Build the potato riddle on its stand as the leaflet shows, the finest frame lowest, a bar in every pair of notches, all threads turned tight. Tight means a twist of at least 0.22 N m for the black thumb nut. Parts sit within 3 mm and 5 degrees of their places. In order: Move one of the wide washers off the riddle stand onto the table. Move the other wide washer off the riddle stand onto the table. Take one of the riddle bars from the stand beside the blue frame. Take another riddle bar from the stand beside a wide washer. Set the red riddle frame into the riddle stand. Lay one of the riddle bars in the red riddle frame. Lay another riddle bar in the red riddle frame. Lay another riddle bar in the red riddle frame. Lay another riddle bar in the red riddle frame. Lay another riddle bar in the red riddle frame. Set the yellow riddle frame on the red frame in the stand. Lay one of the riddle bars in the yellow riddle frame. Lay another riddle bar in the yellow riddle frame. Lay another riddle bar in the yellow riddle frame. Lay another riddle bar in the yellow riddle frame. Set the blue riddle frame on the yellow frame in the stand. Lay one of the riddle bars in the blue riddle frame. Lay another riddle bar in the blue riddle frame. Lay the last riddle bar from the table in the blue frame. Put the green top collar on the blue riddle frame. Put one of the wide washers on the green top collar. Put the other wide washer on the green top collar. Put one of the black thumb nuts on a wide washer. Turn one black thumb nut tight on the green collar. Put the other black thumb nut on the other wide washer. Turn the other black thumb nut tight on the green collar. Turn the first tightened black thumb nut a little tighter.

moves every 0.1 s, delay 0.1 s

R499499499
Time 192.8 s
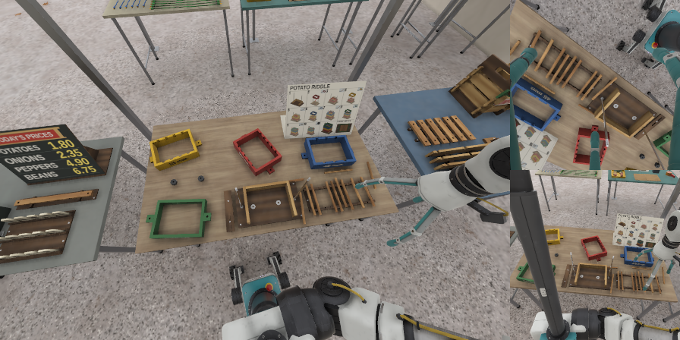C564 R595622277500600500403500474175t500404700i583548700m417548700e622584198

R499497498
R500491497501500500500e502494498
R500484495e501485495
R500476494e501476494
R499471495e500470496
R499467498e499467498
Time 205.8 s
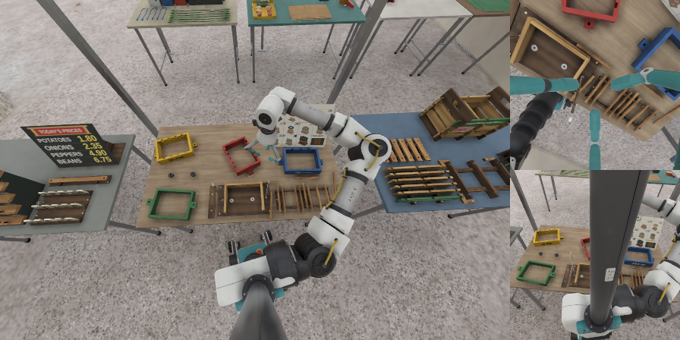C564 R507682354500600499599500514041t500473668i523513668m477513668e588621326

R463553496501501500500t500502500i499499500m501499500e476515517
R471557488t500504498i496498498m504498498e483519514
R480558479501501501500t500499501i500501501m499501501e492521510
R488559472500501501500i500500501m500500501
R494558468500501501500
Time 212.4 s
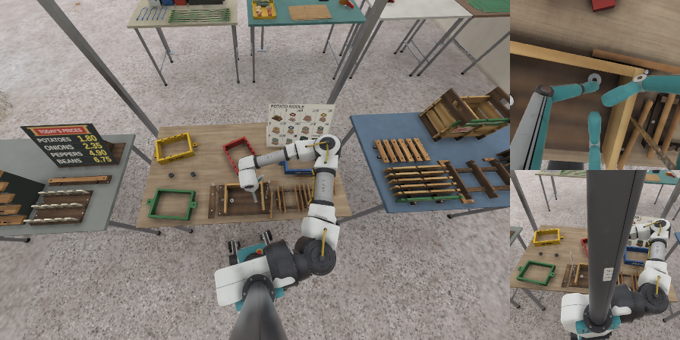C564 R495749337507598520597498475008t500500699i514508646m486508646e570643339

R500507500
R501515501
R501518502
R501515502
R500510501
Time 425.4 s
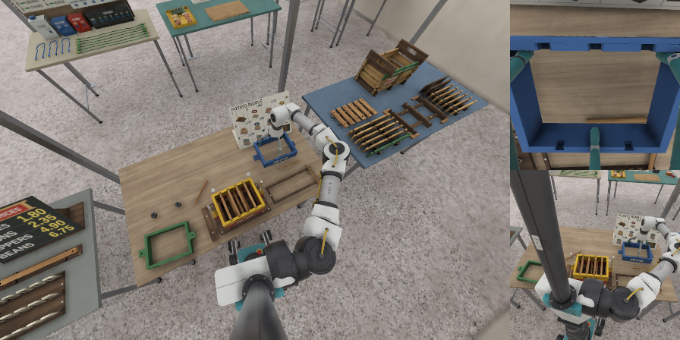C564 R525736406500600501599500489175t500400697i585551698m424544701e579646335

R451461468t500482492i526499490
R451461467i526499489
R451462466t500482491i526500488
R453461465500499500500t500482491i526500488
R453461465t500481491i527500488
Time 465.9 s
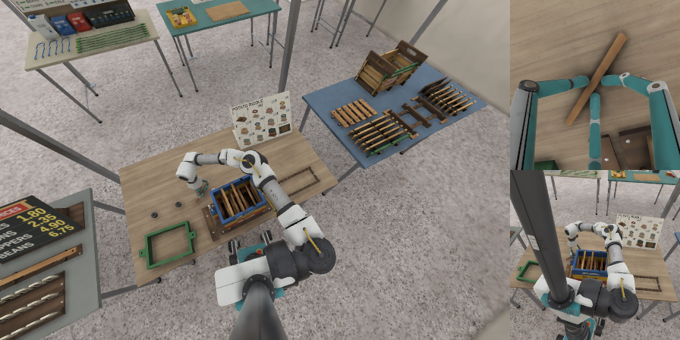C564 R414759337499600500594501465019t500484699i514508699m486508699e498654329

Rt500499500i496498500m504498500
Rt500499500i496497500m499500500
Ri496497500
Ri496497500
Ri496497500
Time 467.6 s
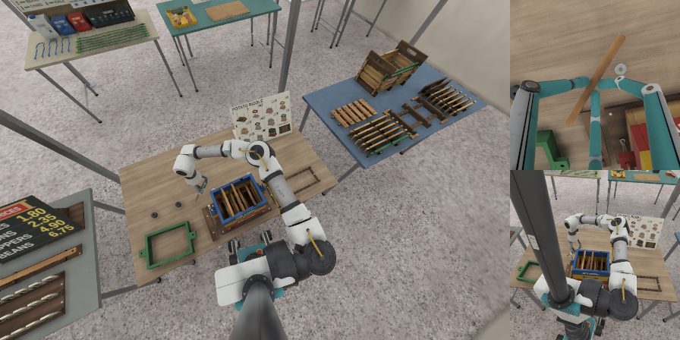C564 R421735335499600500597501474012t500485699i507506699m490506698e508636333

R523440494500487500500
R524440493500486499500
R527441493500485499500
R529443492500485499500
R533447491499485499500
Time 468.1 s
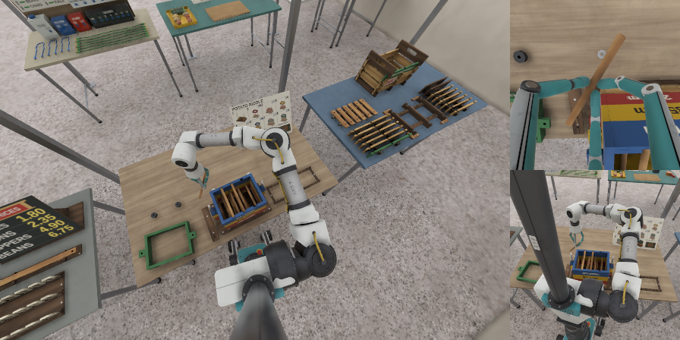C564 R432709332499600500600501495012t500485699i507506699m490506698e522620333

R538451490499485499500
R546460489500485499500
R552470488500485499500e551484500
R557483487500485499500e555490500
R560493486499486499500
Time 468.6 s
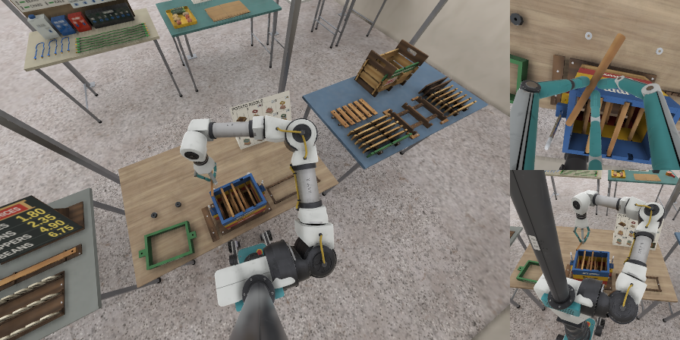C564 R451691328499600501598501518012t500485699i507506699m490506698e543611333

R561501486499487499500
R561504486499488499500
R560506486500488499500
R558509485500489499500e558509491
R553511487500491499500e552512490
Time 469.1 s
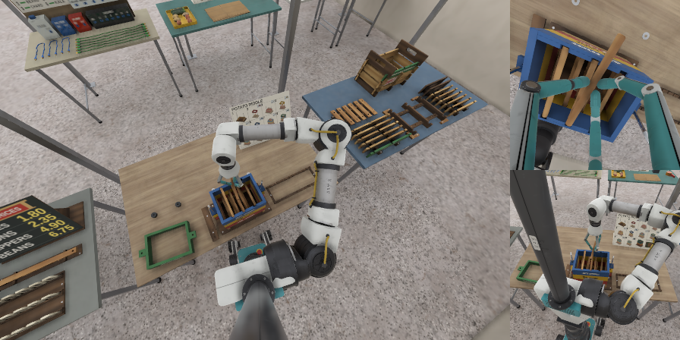C564 R478692323499600500593501537012t500485699i507506699m490506698e569615332

R544513489500493499500e545514491
R528517492e529513495
R513520496
R503515498
hold
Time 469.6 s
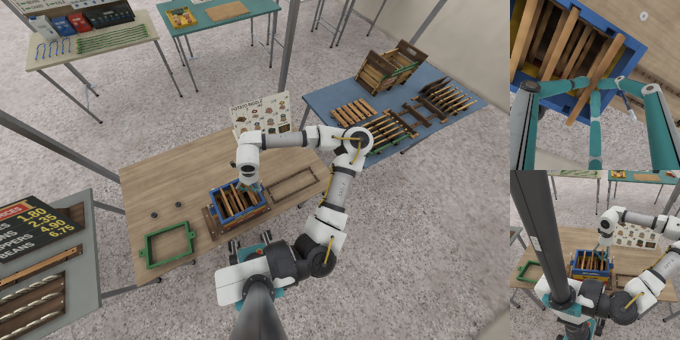C564 R492700320500600500590500544012t500485699i507506699m490506698e579619330

hold
hold
R495500498
R491502497499500500500
R489503497
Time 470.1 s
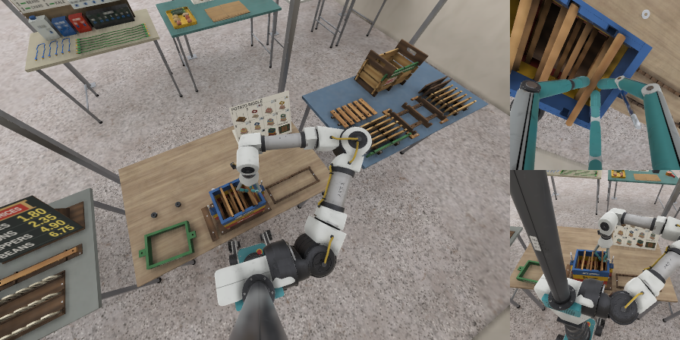C564 R491701319500600500590500544012t500485699i507506699m490506698e578619330

R491503497
R495503497
R498503497
R499504498
R499505498
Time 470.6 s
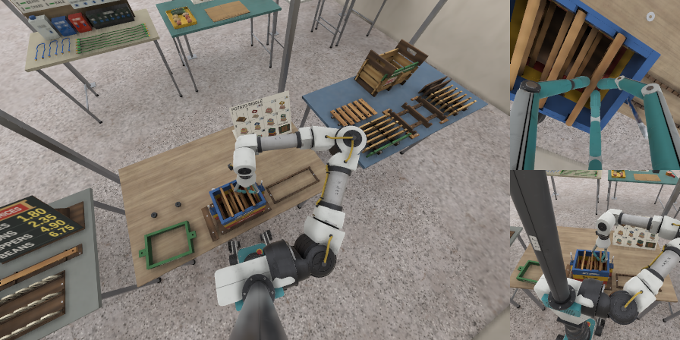C564 R489703319500600499590500544012t500485699i507506699m490506698e576620332

R499506498
R499506498
R499504499
hold
Ri497497499m500498500
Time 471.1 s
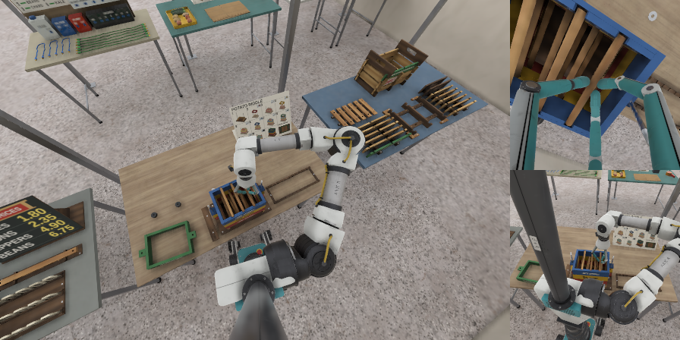C564 R489706319500600499590500544012t500485699i507506699m490506698e576621332

hold
hold
Rt500502499i499499499m500499500
Rt500501500i501500500m501500500
Rt500499500i502500500m499501500
Rt500498500i502501500m498501500
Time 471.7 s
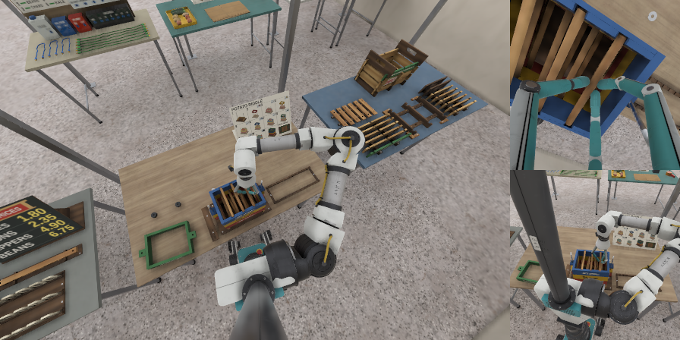C564 R489706319500600499590500544013t500484700i508507699m490507698e576621332

Rt500497500i503501500m497501500
Rt500497500i503501500m497501500
Rt500497500i508503500m496502500
Ri507503501m496502501
hold
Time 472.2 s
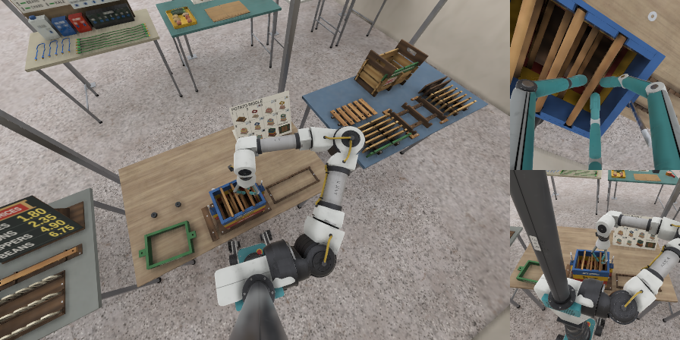C564 R489706319500600499590500544025t500479700i515510699m485509699e576621332

Rm498501501
Ri501500500
hold
Rm499500500
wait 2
R499489499500501500500t500495500i505503500m495503500
R496479500500502500500t500489500i510505500m490506500
R481477504500506500500t500485500i514508500m486508500
R465484509500511499500t500484500i515508500m485509500e468488505
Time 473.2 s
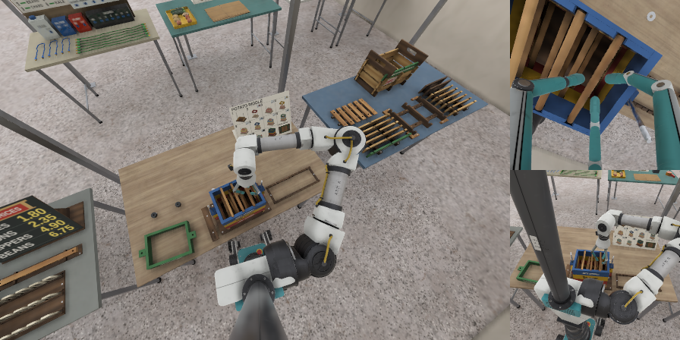C564 R488701319500600499590501543044t500471700i524514700m475514700e574619332

R449492514500516499500t500484500i515509500m485509500e454488508
R442497516501520499500t500483500i515509500m485509500
R439498515501524500500t500483500i515509500m485508500
R439499513501526501500t500483500i515509500m485508500
R438499511501527501500t500484500i515509500m485508500
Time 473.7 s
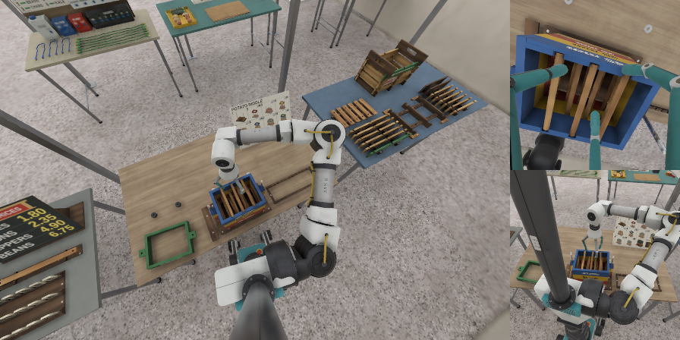C564 R466699325501600499599499516100t500443700i549528700m451528700e550615335

R438499507501526501500t500488500i511506500m489507500
R439499498501525501500e443495493
R441500489501524501500e444496490
R447499482501520501500
R455499479501516500500
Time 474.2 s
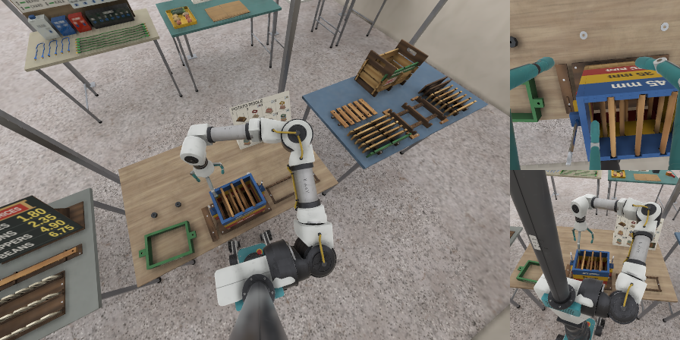C564 R440699326501600499597499477130t500428700i562536700m438536700e525613332

R465499480501511501500
R474499484501508501500
R484499489
hold
hold
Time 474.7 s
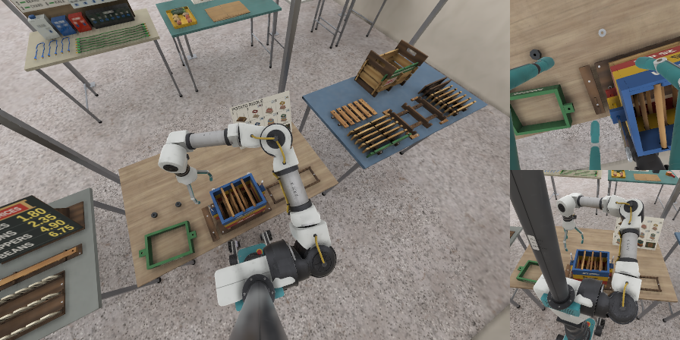C564 R427699320500600500593500464130t500428700i562536700m438536700e515613328

hold
hold
B497502502
B489508508
B477517515
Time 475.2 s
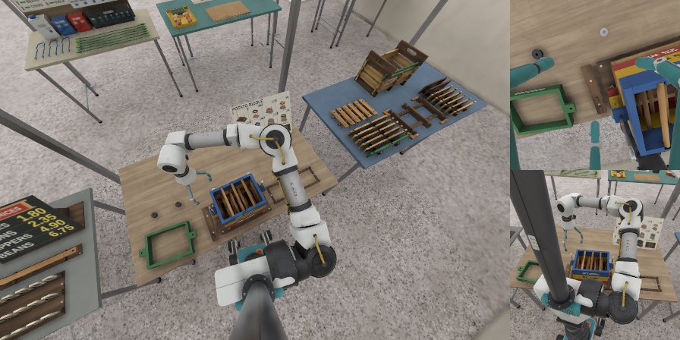C564 R427699319500600500593500464130t500428700i562536700m438536700e514613326

B466525523
B457531529
R495500497 B451534533
B449535534
B452533532
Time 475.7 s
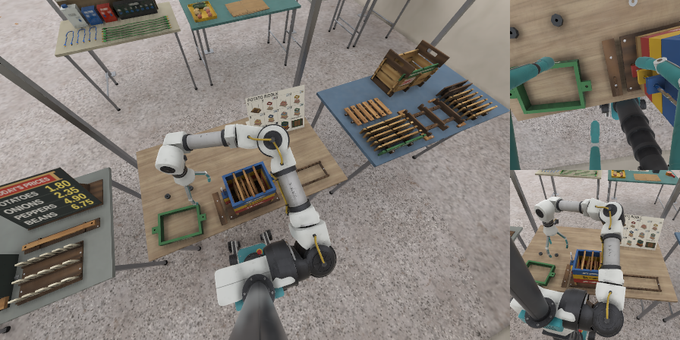C564 R426699319500600500593500464131t500428700i562536700m438536700e510613324

B457529529
B465523524
B476515516
B489507508
hold
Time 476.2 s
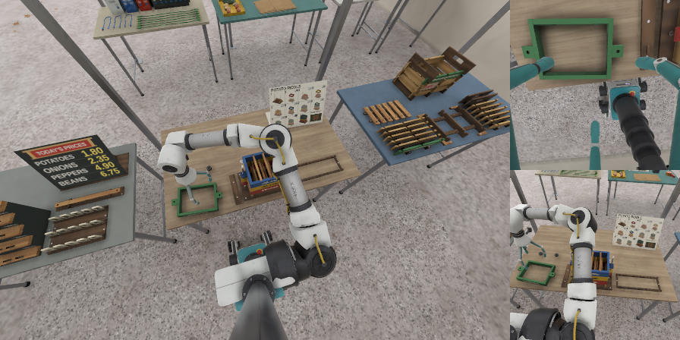C564 R429699321500600501593500464131t500428700i562536700m438536700e518613330

hold
hold
hold
hold
hold
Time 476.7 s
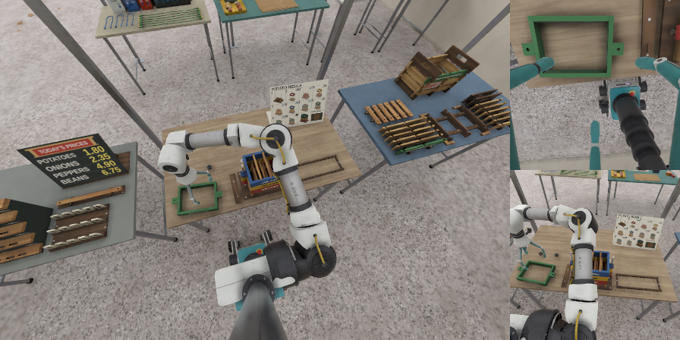C564 R427699320500600500593500464131t500428700i562536700m438536700e515613328

hold
hold
hold
R495509501
R490520503
R484534507
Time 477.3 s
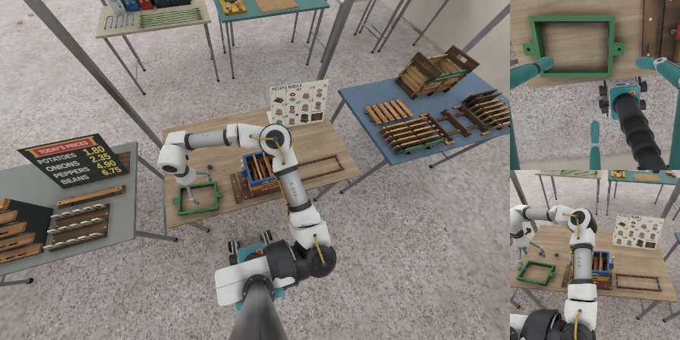C564 R426700320500600500593500464131t500428700i562536700m438536700e514615329

R479543509
R476550510
R475553511
R474554511
R475553511501499500500
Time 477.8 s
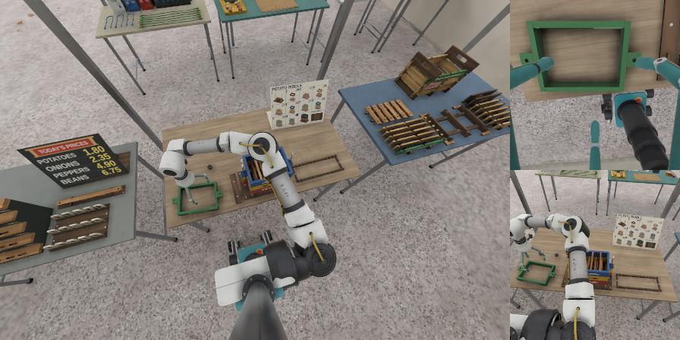C564 R417721324500600500593500464131t500428700i562536700m438536700e503629329

R478550509
R483545507
R489536504
R495528502
R498517499
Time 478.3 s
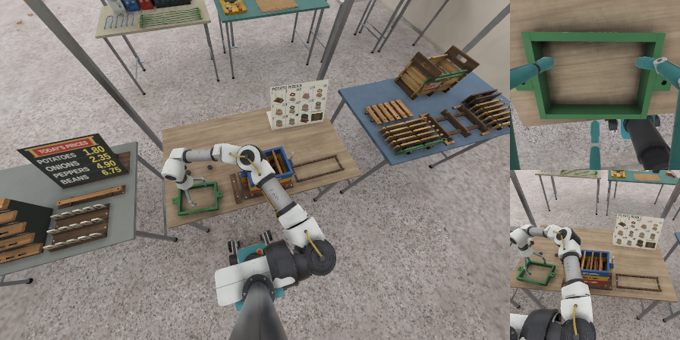C564 R410741328501600500594499465131t500428700i562536700m438536700e495643327

hold
hold
hold
hold
R501507501
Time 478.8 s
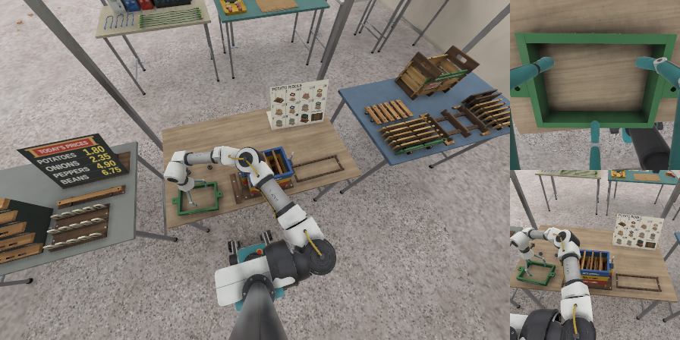C564 R409744328500600500594500465131t500428700i562536700m438536700e495644327

R502515501499501501500
R502523501
R502526500
R500524499
R500519498
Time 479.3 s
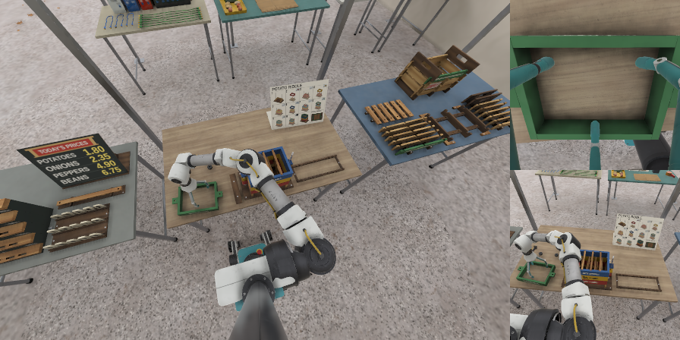C564 R410754329500600499593500464131t500428700i562536700m438536700e495650327

R500511499
hold
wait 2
Rt500496500i503502500m497502500
R500500499t500491500i508505500m492504500
R500501499t500486500i512507500m488507500
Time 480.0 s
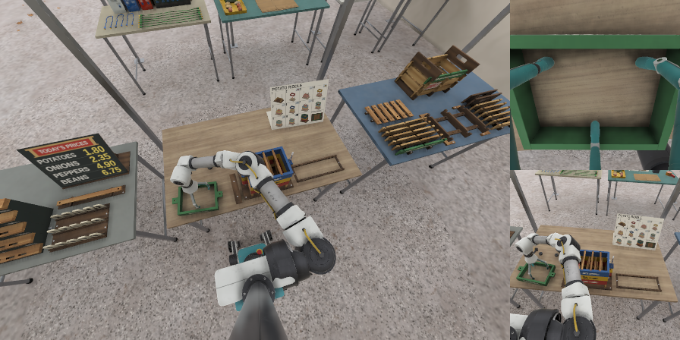C564 R410757329499600499593500464135t500426700i564537700m436537700e494652327

Rt500484500i514508500m486508500
Rt500484499i515508499m485508499
Rt500485496i513508496m484509495
R500498498i509505496m485508494
R499497499t500490496i509504496m483510492
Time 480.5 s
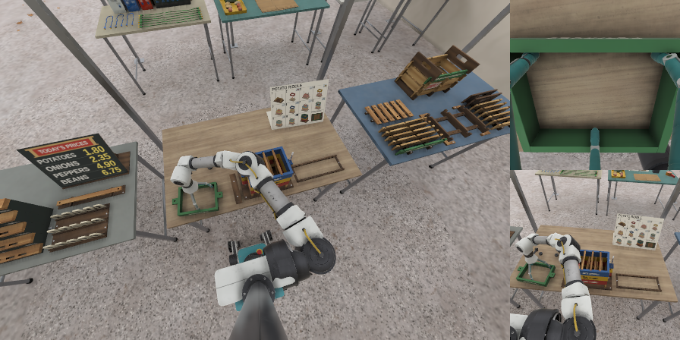C564 R410757329500600499593500464174t500404699i582550699m423544701e494653327

Rt500491496i509502496m480512491
Rt500491496i510501496m478514490
Rt500491496i511501496m476516488
Rt500490496i512501496m474517487
Rt500489496i514501495m472519485
Ri514500495m470520484
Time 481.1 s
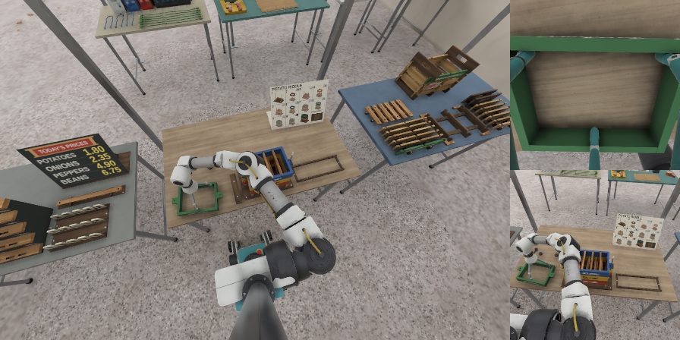C564 R410757329499600499593500464175t500400697i583552698m423543701e494652327

Rt500489495i515500494m467521482
R500496499t500488495i516500494m465523480
R500486499i517500494m463524479e500491500
R501473499t500487495i518500494m461525477e503481501
R506457501i519500493m458527475
R512447502500499500500t500486494i520499492m456528473
R519440505t500485494i521499492m455528472
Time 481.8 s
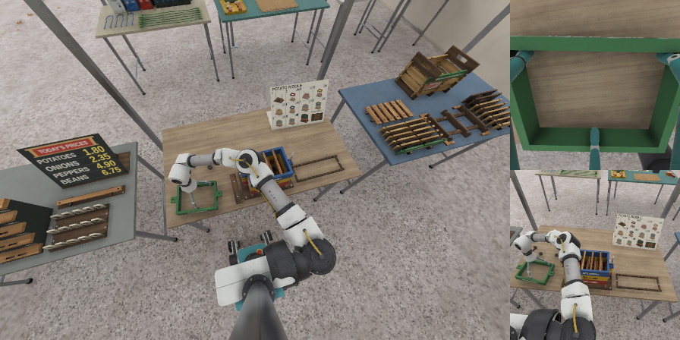C564 R411747329499600500593501464175t500401698i584552698m424544701e497643328

R523437506t500485493
R525435506500499499500t500484493i522499492
R525435506500498499500i523499491m455529472
R525435506t500483492i524499490
R525436507i525499490
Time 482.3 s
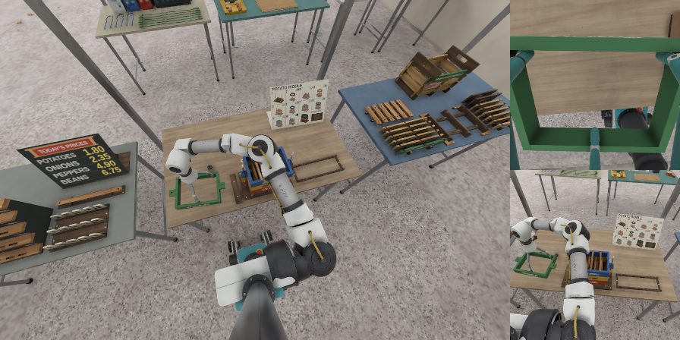C564 R421720332499600500594501466175t500400698i584552698m424544701e510626331

R526436507499499500500t500482492
R527437507499498500500t500482491i526499489
R529438508500498499500t500481491e530471497
R532439509500498499500i526500488e530470495
R536442510500498499500i527500488
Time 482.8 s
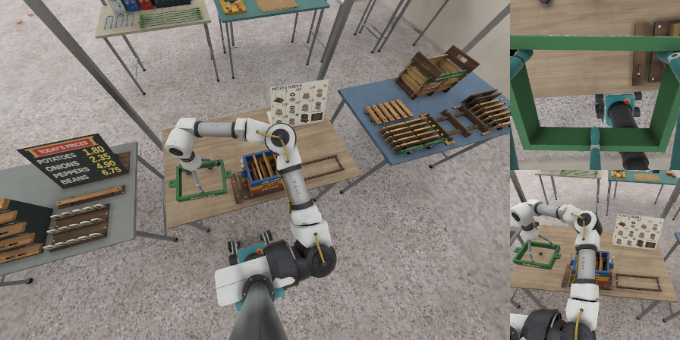C564 R433692336499600500595501468175t500399696i586551697m425544702e524612330

R540446511m453528471
R546453514500498499500t500482491i528500488
R551460516
R556472517500498499500
R560482518t500485493i527501487
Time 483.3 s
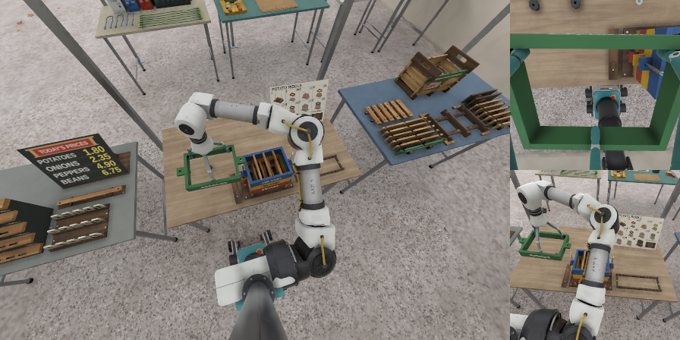C564 R453672343499600500596501471175t500396695i588551697m427543702e544604330

R563492518500498499500t500485494e557503498
R564496519t500486494e558506496
R564498519500498499500t500486494e556508494
R564497519t500487494i527501488m450528471e554511493
R564498519499499499500t500488494e552512491
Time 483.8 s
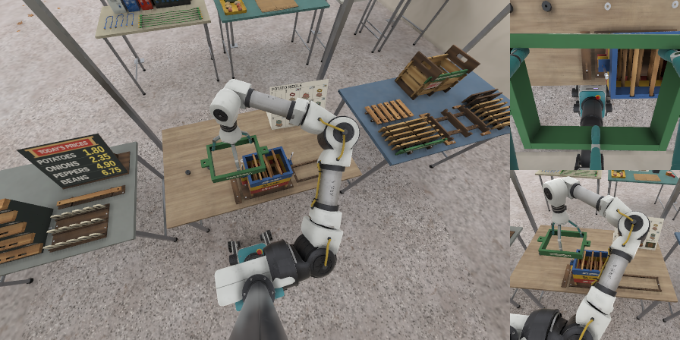C564 R481668351499600501596501474175t500395695i588551696m428543702e569607327

R563498518499499499500e550513489
R558499517t500489495m449527471e544512488
R551498515500499499500
R541498512t500489495m449526471
R531498509t500490495
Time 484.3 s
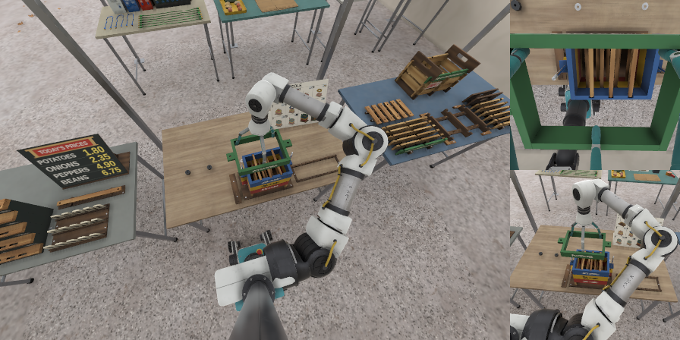C564 R506668359500600500597500475175t500395696i589551696m428544702e587612322

R518498504m449525471
Rt500491496
Rm448525471
hold
Rt500492496m448524471
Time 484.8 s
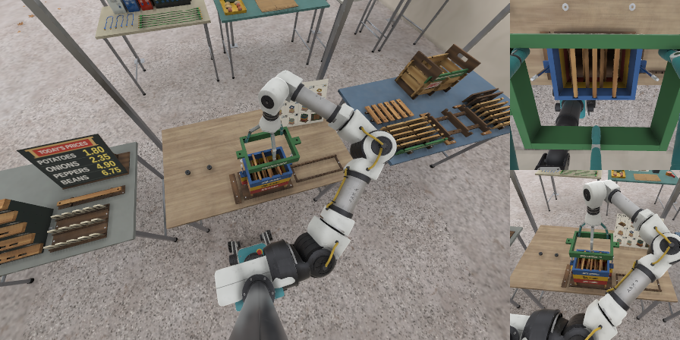C564 R513668361500600500597500475175t500395696i589552696m428544702e590613321

hold
Rt500493496
Rt500493497i527500488m448524471
R499504498
R500514498t500494497m448523471
R500524498499499501500t500494497i527499487
R500529498t500495498
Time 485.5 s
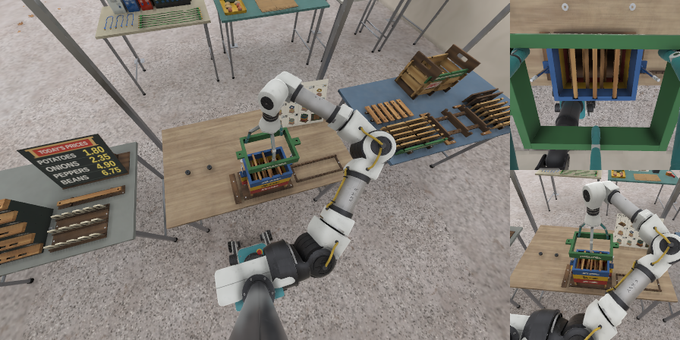C564 R513672361500600500597500475175t500396695i588552697m427544701e591615322

R500530498498500501500m448523471
R499530498498500501500m448523471
R499528498t500496498i528499487e505511502
R499524498t500497499e505509501
R500519498m447522471
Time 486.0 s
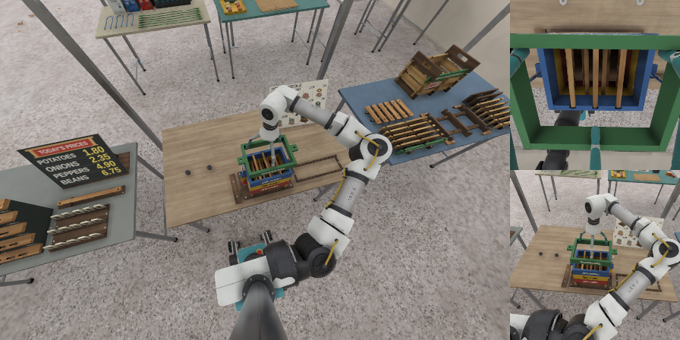C564 R513686361499600497597501476175t500395695i588552696m427543701e593620323

R499515498
R499512499t500498499i529498487
R499511498
R499508498t500499499
Rt500498499i530498487
